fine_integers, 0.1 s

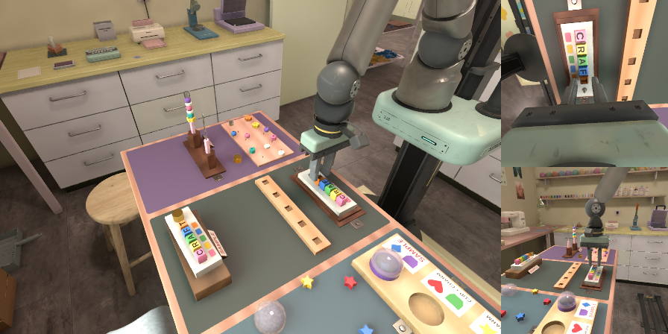R 482 67 57, 0 0 -100, 100 0 0, 27. Camera 859 415 495, -36 -67 -65, -87 49 -2
48159,6750,5704,22152,22252,3,2719

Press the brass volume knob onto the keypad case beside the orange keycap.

49578,4358,6304,20855,23472,4,3419
